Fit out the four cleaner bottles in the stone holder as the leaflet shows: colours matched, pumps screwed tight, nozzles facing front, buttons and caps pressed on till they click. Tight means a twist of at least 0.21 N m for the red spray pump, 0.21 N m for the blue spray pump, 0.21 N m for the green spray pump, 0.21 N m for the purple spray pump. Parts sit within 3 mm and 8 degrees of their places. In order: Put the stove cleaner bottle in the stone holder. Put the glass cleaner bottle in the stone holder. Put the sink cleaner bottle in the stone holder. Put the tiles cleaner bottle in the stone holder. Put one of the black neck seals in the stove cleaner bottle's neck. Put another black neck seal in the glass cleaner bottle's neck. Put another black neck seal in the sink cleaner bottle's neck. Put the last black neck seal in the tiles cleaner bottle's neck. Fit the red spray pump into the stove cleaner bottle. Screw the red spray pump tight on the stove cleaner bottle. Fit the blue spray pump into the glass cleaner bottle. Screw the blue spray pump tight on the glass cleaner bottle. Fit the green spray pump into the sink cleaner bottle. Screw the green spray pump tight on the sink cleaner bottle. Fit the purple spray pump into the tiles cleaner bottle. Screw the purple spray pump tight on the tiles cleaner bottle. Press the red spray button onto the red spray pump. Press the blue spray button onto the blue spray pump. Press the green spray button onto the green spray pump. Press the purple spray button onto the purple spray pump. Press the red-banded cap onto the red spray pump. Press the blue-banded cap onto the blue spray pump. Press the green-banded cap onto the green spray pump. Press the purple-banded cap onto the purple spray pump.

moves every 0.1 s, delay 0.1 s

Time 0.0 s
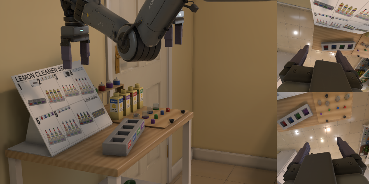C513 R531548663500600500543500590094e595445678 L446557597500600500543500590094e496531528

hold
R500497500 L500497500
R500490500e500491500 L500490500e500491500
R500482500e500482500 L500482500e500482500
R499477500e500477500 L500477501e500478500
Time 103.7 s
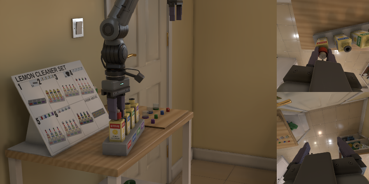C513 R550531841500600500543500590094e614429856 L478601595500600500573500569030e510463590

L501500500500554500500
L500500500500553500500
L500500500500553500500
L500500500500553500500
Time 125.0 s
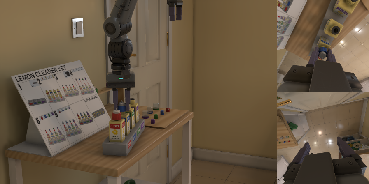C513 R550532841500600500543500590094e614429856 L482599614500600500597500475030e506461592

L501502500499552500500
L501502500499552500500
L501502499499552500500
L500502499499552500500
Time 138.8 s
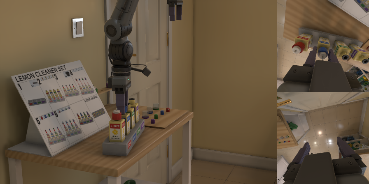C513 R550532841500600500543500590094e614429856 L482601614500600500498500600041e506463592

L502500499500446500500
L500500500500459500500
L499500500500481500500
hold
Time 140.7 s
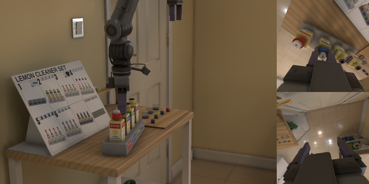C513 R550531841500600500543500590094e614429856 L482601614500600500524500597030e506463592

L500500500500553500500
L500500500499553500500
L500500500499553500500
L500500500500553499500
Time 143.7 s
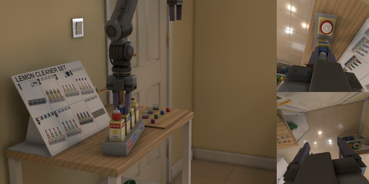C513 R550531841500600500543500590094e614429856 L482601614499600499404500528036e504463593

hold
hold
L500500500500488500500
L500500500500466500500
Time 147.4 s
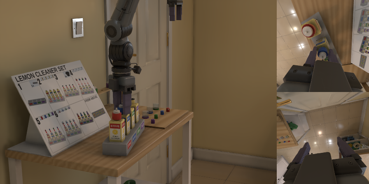C513 R550531841500600500543500590094e614429856 L482601614500600500435500576040e506464592

hold
hold
hold
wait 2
L500500500500521500500
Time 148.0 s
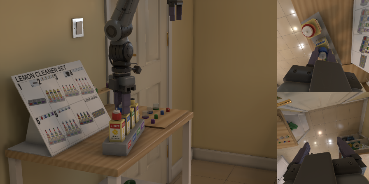C513 R550531841500600500543500590094e614429856 L482601614500600500435500576030e506464592

L500500500500543500500
L499500500500550500500
L499500500500550500500
L499500500500550500500
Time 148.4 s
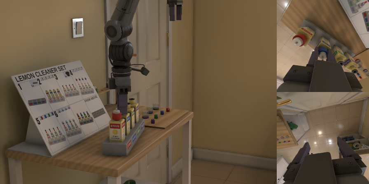C513 R550531841500600500543500590094e614429856 L482601614500600500509500600030e506464592

L500500500500550500500
L500500500499550500500
L500500500499551500500
L500500500500551500500
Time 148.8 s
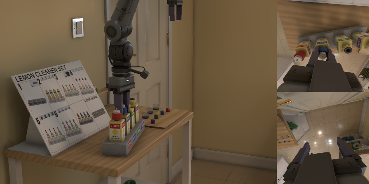C513 R550531841500600500543500590094e614429856 L482601614500600500576500565030e506464592

L500500500500549500500
L500500500500542500500
L500500500500536500500
L500500500500533500500
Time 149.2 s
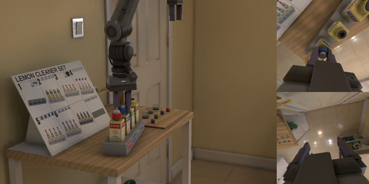C513 R550531841500600500543500590094e614429856 L482602614500600500600500509030e506464592

L500500500500531500500
L500500500500520500500
hold
hold
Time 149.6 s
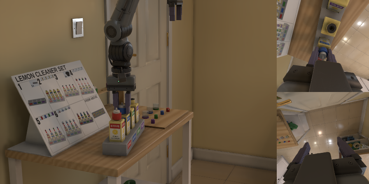C513 R550531841500600500543500590094e614429856 L482602614500600500599500487030e506464592

L500500501500501500511
hold
hold
hold
hold
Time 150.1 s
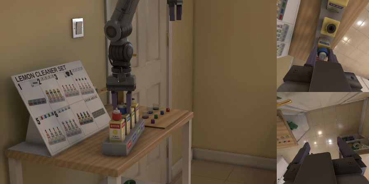C513 R550531841500600500543500590094e614429856 L482602614500600500599500486041e506464592

L500500499
L500498499
L500489500
L499477501
L498465502
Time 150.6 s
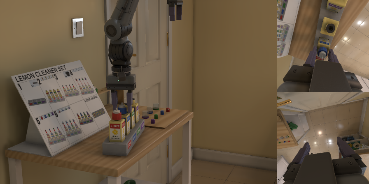C513 R550531841500600500543500590094e614429856 L482598614500600500599500486041e508460590

L499457504
L497453509
Re500500500 L495452513500499500503e520480491
L492453519
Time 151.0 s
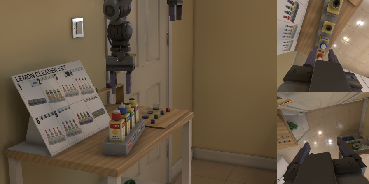C513 R550531841500600500543500590094e614429856 L480576618499600500599501486041e516449585

L490457525
L487463532500498499500
L485470538
L483479543500498499500
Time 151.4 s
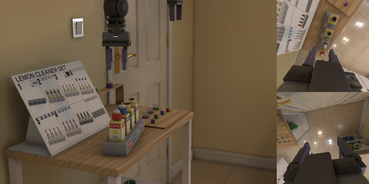C513 R550532841500600500543500590094e614429856 L475559632499600500599501488044e516448586

L481487546500497499500
L480493549
L481497549500498500500
L481499548500497500500
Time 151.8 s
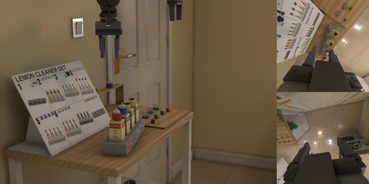C513 R550531841500600500543500590094e614429856 L469555650500600500600500491044e501458594

L480500548500497500500
L480500548500498500500e464516535
L481500549500498500500e464507538
L481499548500498500500e465499541
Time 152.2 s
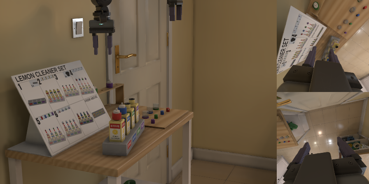C513 R550532841500600500543500590094e614429856 L460555674500600500600500495044e485465610

L481500547500498500500e467492543
L481506546500498500500e470493546
L482513544500498500500e476501545
L485525539500498500500e483511542
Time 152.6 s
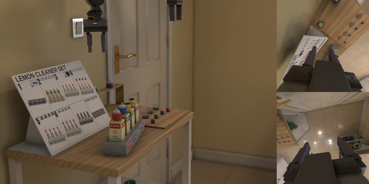C513 R550532841500600500543500590094e614429856 L453557693500600500600500498044e473463631

L488536531500498501500e489517537
L492545521
L495548512
L498548505501500500500
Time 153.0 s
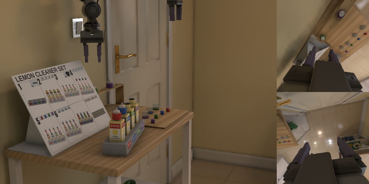C513 R550531841500600500543500590094e614429856 L448574705500600499600500500044e470472645

L500544501
L501534499
L500523499
L499511499
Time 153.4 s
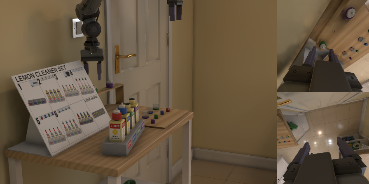C513 R550531841500600500543500590094e614429856 L448591706501600500600499501044e472480650

hold
L500500500
hold
L500501500
L500507500
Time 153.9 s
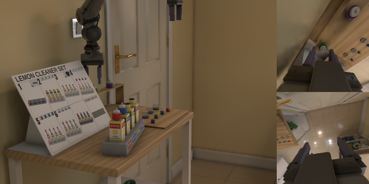C513 R550531841500600500543500590094e614429856 L448593706500600500600500501044e472481650

L501513500
L501517500
L500519500
L500516501
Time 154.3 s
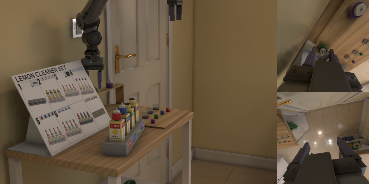C513 R550531841500600500543500590094e614429856 L448600706500600500600500500044e473485653

L501511500
L500505500
hold
hold
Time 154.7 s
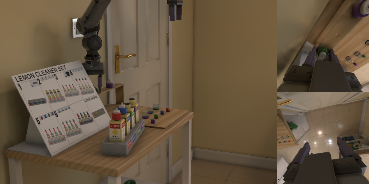C513 R550531841500600500543500590094e614429856 L448603706500600500600500501044e474487654

L500500500500500500469
hold
hold
hold
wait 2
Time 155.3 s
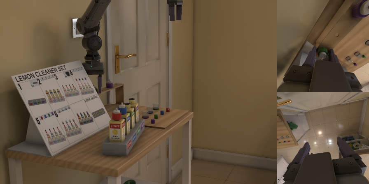C513 R550531841500600500543500590094e614429856 L448603706500600500600500501030e474487654

hold
hold
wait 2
L500488500
L500475500
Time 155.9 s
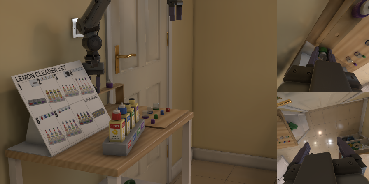C513 R550531841500600500543500590094e614429856 L449601706500600500600500500030e473486653

L498463499
L500456499
L500450499499499500500
L502450496499498500500
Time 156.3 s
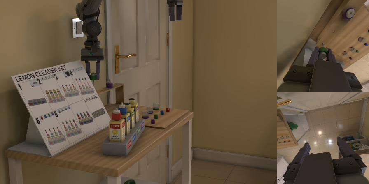C513 R550531841500600500543500590094e614429856 L448579706499600500600501501030e471477646

L508455486500494499500
L514462474500488499500e506479465
L520474464500484499500
L522484460500483499500
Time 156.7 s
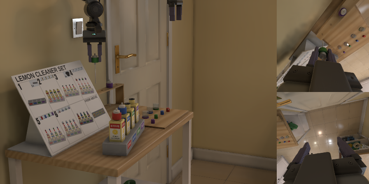C513 R550531841500600500543500590094e614429856 L453565695500600500599500517030e473468631

L523492459500482499500
L523496459500482500500
L524499459500482500500
L523501459500482500500
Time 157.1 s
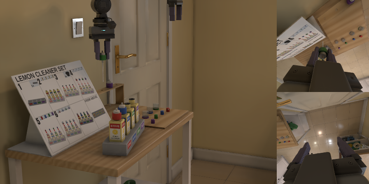C513 R550531841500600500543500590094e614429856 L463562677500600500590500543030e483465612

L522502459500482499500
L523503459500482499500
L523503459500482500500
L523504459500482500500
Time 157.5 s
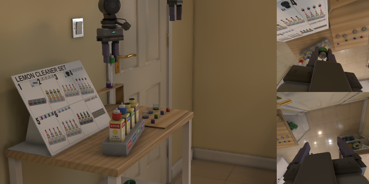C513 R550531841500600500543500590094e614429856 L474564656500600500573500569030e497460598

L522504459500482500500
L522504460500483500500
L522507462500483500500
L519510466500485500500
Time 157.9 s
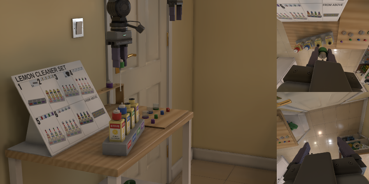C513 R550531841500600500543500590094e614429856 L482566641500600500554500584030e511453588

L513512475500489500500
L508512486500494500500
L504508494
L501503498500499500500
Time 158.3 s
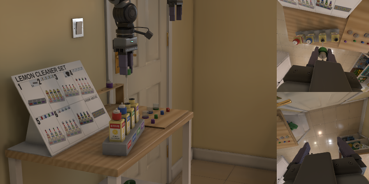C513 R550531841500600500543500590094e614429856 L486571633500600500545500589030e515451586

hold
hold
L500507500
L500515500
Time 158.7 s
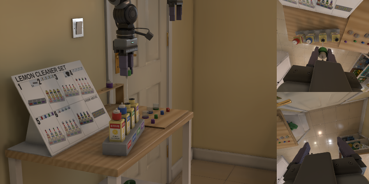C513 R550532841500600500543500590094e614429856 L486573633500600500544500590030e514451586

L500519501
L500521500
L500527500
L500532500
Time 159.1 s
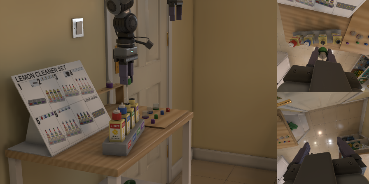C513 R550532841500600500543500590094e614429856 L486582633500600500544500590030e509456589

L500533500
L500531500
L500524500e488512509
L500516500e490508508
